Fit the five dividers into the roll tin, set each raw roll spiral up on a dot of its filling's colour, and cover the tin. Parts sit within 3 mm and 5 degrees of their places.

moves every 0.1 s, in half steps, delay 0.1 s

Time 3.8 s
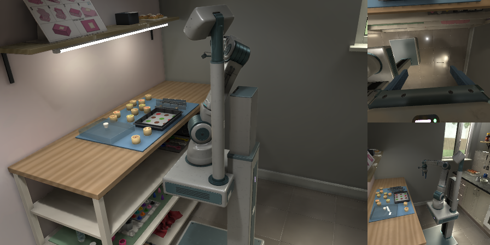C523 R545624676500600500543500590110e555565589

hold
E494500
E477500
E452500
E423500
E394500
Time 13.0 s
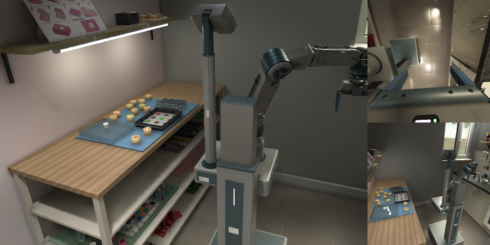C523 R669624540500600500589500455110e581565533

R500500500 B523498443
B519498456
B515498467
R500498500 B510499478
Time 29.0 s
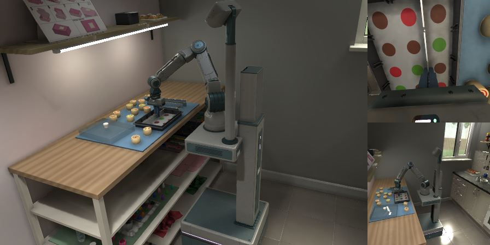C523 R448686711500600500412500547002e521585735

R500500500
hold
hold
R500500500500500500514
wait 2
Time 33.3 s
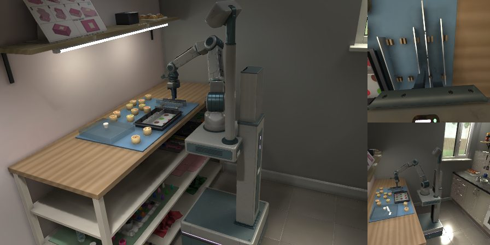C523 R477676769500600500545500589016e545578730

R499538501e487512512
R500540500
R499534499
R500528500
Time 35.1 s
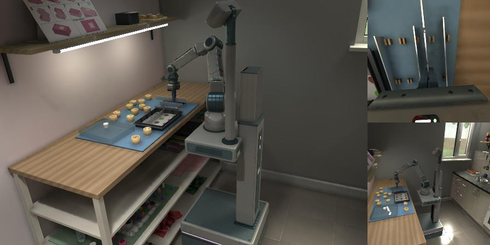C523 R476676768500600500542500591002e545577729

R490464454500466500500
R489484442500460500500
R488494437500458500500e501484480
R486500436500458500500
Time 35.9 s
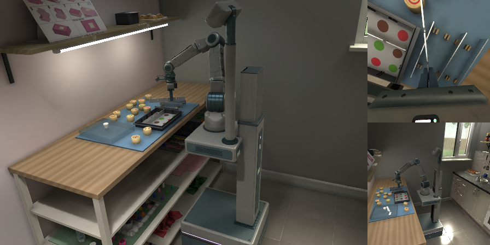C523 R472671746500600500492500600002e546572722

R486500436500460500500
R486500436499460499500
R486500436499458499500
R486500439499458501500
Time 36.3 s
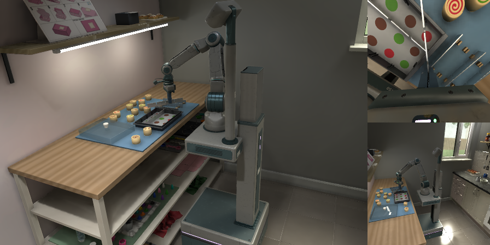C523 R469671732501600500461500592002e545571721

R488500437499460501500
R488498437499460501500
R488498437500460500500
R488500437500460500500
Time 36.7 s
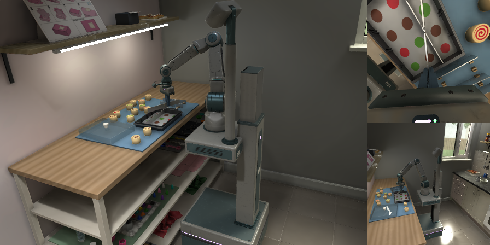C523 R466671719500600500437500578002e544571722

R488500437500460500500
R488504437500460500500
R488508440500460500500
R489518453499466501500
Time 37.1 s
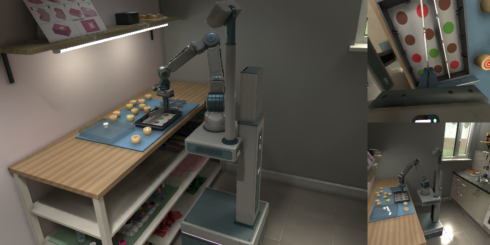C523 R464671708500600500420500560002e541572722

R492526471499474501500
R499522487500486500500
R500508494500494500500
hold
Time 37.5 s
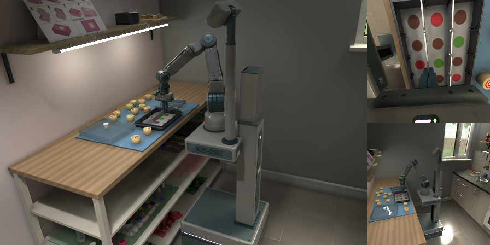C523 R463675703500600500411500546002e536574725

hold
hold
R499506501
R497510503
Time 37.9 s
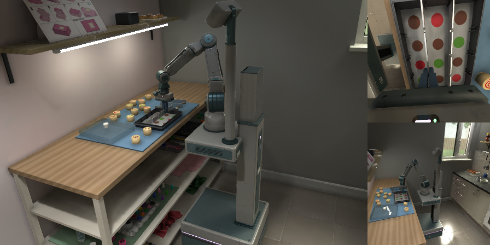C523 R463676703500600500411500546002e536574725

R497514503
R499514501
R500520500
R500524500
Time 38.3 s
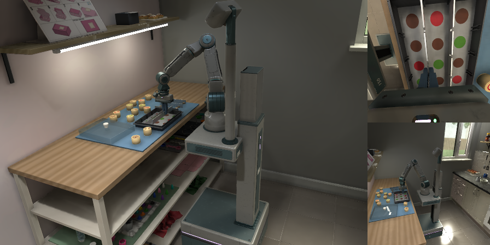C523 R462679703500600500411500546002e534575726

R500528500
R500526500
R501524499
R500518500
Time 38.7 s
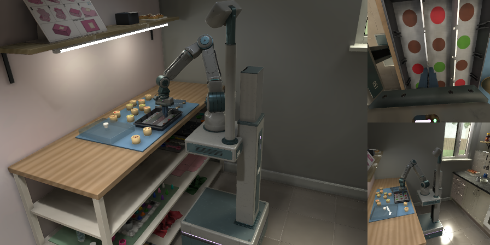C523 R462684703500600500411500546002e531576727

R500510500
hold
R500500500
hold
hold
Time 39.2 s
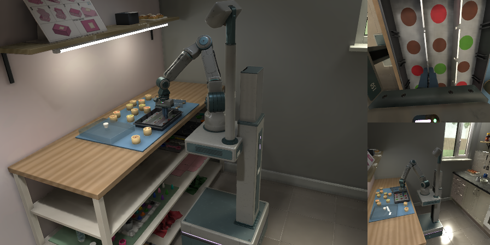C523 R462686703500600500411500546002e530577728

R500500500500502500514
hold
R500500500500500500500
hold
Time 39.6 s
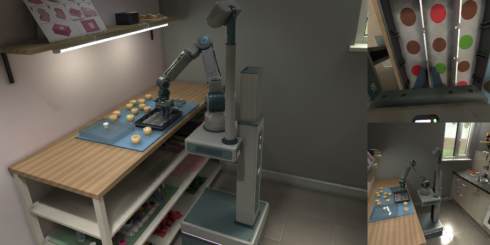C523 R462686703500600500412500547016e530577728

hold
hold
R500480500
R500460500500502500500
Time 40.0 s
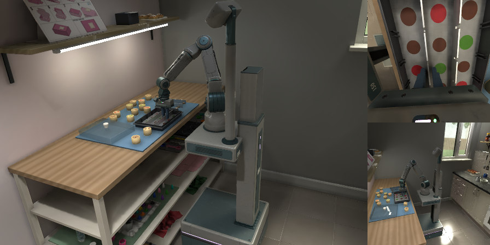C523 R462685703500600500412500547016e531576727

R500450506500510500500
R500458511500518500500
R499468520500528500500
R501474524500534500500
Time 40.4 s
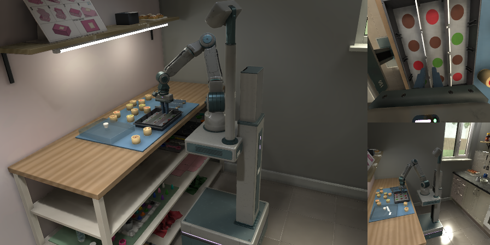C523 R462676705500600500417500556016e536573724

R500482530499538499500
R502488534499540499500
R502494537500540500500
R502498537500540500500
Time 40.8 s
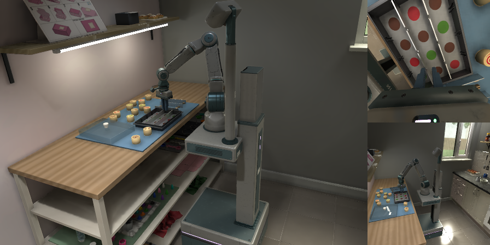C523 R462673711500600499433501574016e538571721

R500500535500540500500
R499500537500540500500
R500500535501540499500
R502500537501540499500
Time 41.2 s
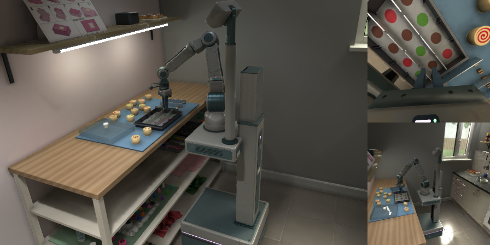C523 R463673719500600500459500591016e538569719

R502500537500540500500
R500500538500540500500
R502500537500540500500
R500500535500540500500
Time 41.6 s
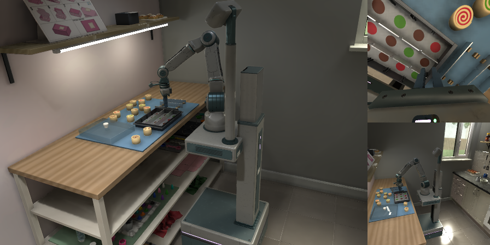C523 R463673726500600500486500599016e537569718

R500500535500538500500
R500500535500538500500
R500500535500540500500
R502500537500540500500
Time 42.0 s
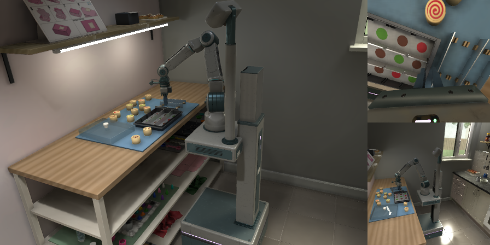C523 R463673734500600500514500599016e536569718

R502502537500540500500
R500506535500538500500
R501514527501534499500
R501518518501528499500
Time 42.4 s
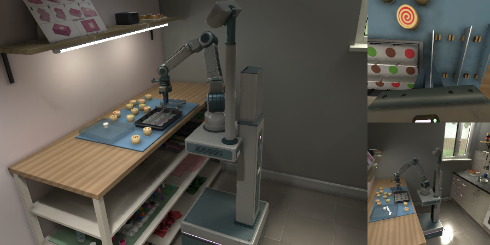C523 R463674740500600500539500592016e535570719

R500514508500516500500
hold
R501500501
Re496496493
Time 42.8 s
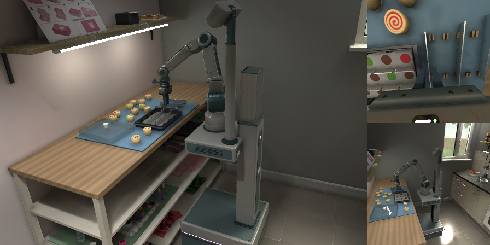C523 R463676741500600500546500589016e534570720

hold
hold
hold
R497514500
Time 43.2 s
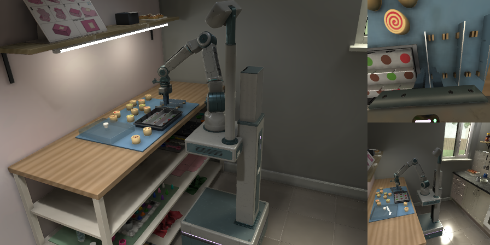C523 R463676742500600500546500589016e533570719

R496528498
R496540498
R499540501
R500536500
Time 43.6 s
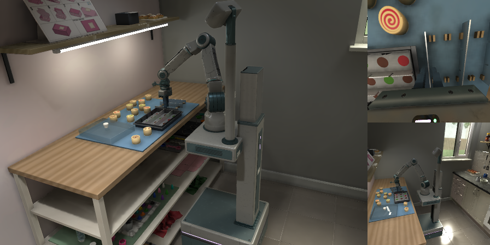C523 R463682742500600500546500589016e532572721

R500528500
R500516500
R500506500
hold
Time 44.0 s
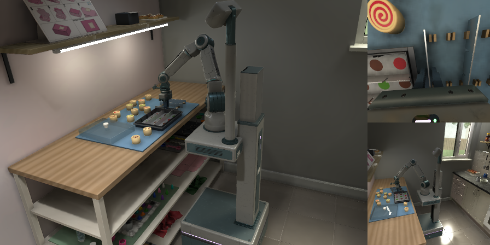C523 R463687742500600500546500589016e530574725

R500500500500500500484
hold
R500500500
hold
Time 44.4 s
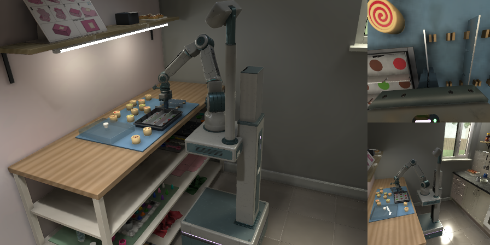C523 R463687742500600500546500589002e530574725

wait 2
R500480500
R499458499
R496432490
R491422473
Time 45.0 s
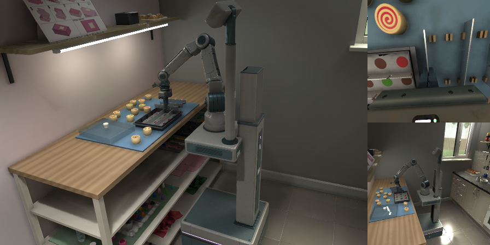C523 R463681741500600500546500589002e531573723

R482440443e499464446
R473470413
R468492396
R467498394500502500500
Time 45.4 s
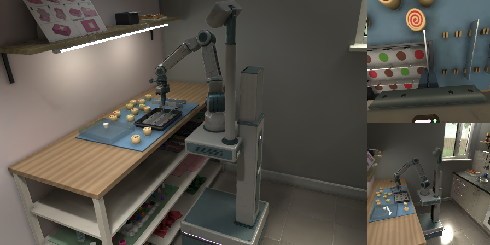C523 R457671726500600500546500589002e530566711

R468500396
R468500396
R466500397e464492468
R468500396e461494468
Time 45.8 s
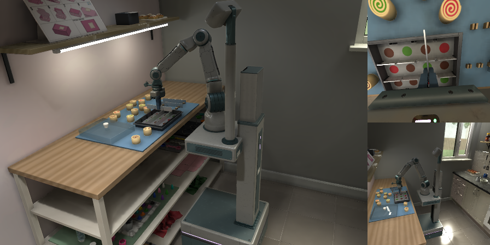C523 R451671705500600501546499589002e523563705

R468504399e458498476
R472508409e458502485
R479520437e463508496
R490526466e470510503
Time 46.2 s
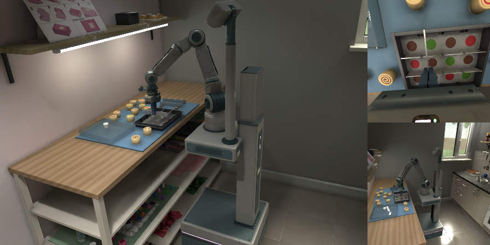C523 R445673687500600501546499589002e515564701

R496520487e484508507
Re494502503
hold
hold
hold
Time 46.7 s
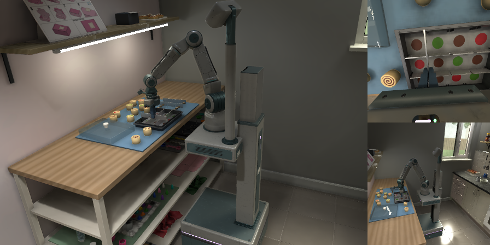C523 R445676686500600500546500589002e513565702

hold
R499504501
R499510501
R499514501
R500516500
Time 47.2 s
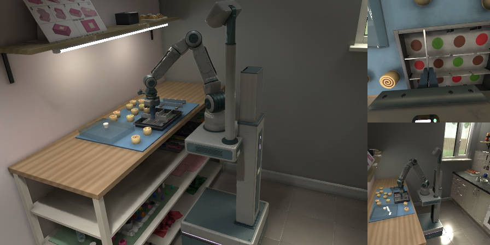C523 R444677686500600500546500589002e512565703

R500518500
R500524500e487514518
R500526500e485518525
R500528500e485518525
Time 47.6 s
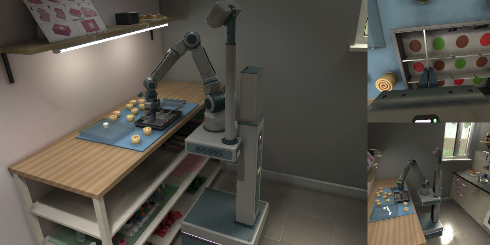C523 R444682686500600500546500589002e509568706

R500524500e487516521
R500518500e490514518
R500510500
hold
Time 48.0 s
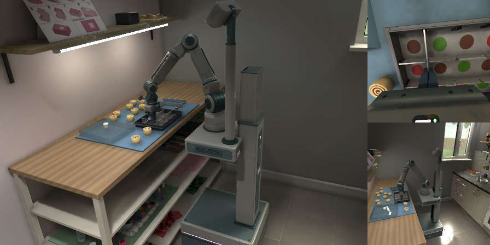C523 R444686686500600500546500589002e507570709

hold
R500500500
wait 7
R500500500500500500514
hold
